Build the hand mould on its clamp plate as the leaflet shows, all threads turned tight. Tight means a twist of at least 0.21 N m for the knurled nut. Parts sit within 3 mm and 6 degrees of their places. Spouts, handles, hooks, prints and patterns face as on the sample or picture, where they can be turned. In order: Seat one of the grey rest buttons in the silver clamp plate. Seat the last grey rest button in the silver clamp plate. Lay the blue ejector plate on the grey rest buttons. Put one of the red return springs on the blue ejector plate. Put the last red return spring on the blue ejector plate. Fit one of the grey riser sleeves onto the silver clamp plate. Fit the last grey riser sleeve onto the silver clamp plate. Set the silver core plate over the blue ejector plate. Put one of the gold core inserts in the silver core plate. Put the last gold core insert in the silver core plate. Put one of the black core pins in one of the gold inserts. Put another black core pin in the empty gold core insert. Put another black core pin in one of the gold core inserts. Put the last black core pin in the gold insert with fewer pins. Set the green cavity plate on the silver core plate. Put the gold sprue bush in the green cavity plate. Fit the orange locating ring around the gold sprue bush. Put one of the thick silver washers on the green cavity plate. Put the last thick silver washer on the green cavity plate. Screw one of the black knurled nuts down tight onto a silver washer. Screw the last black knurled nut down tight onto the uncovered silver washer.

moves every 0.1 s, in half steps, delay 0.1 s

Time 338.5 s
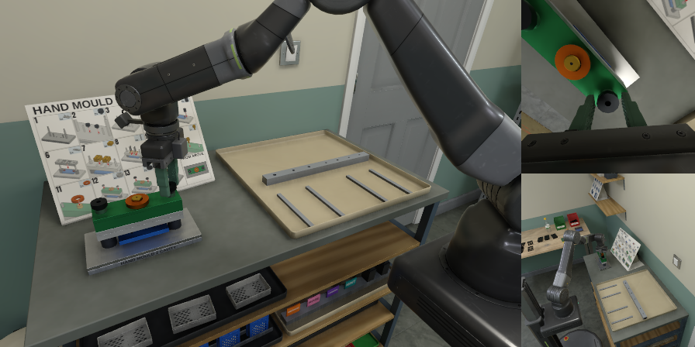C529 R452596399500600501505499600039e527492368

R502498500500386500500
R502498500502388498500
R502498500502388500500
R502498498500386500500
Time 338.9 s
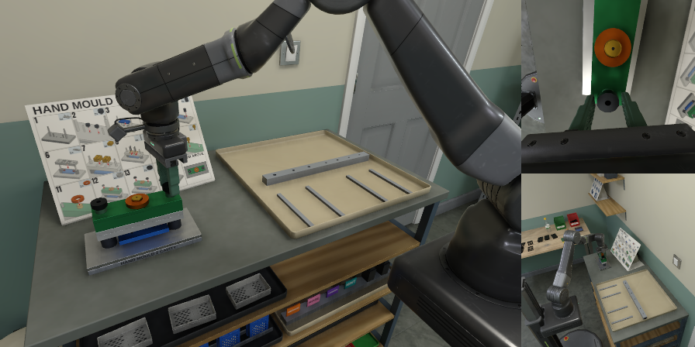C529 R452596399500600501430499571039e527492368

R504498498500386500500
R504498500500388500500
R502498500502388500500
R502498500502386500500
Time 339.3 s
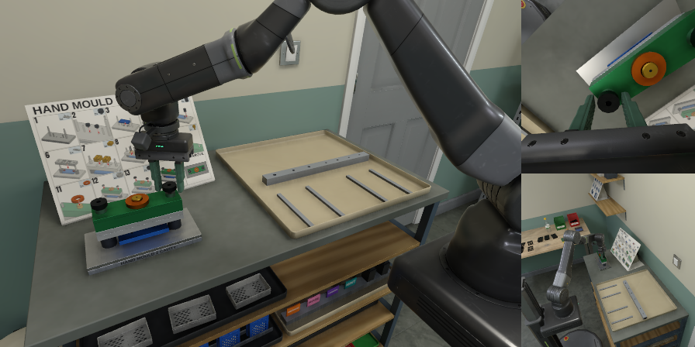C529 R452596399500600500400500496039e527492368

R502498498500386498500
R504498498500392498500
R504498500500418500500
R502496500500446502500
